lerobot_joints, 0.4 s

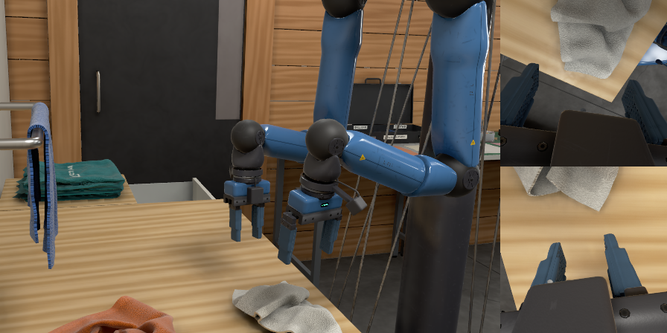R joints -29 -1 105 4 -101 -71, 381 -26 933, 0 9 -100, 98 20 2, 45. L joints 6 -15 126 9 -110 -76, 342 209 981, 4 -15 -99, -96 -28 0, 94. Torso joints 816. Base. Camera 788 1136 1384, -32 -92 -23, -95 32 4
{"right_j1.pos": -29.4, "right_j2.pos": -1.4, "right_j3.pos": 105.1, "right_j4.pos": 4.5, "right_j5.pos": -101.0, "right_j6.pos": -71.4, "right_grip.pos": 48, "left_j1.pos": 5.8, "left_j2.pos": -14.6, "left_j3.pos": 126.1, "left_j4.pos": 9.1, "left_j5.pos": -109.8, "left_j6.pos": -76.3, "left_grip.pos": 100, "t1.pos": 816.1, "forward.pos": 0.0, "left.pos": 0.0, "turn_left.pos": 0.0}

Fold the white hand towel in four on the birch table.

{"right_j1.pos": -31.9, "right_j2.pos": 2.2, "right_j3.pos": 97.1, "right_j4.pos": 2.4, "right_j5.pos": -98.2, "right_j6.pos": -87.7, "right_grip.pos": 48, "left_j1.pos": 5.8, "left_j2.pos": -14.6, "left_j3.pos": 126.1, "left_j4.pos": 9.2, "left_j5.pos": -109.8, "left_j6.pos": -76.4, "left_grip.pos": 99, "t1.pos": 816.1, "forward.pos": 0.0, "left.pos": 0.0, "turn_left.pos": 0.0}
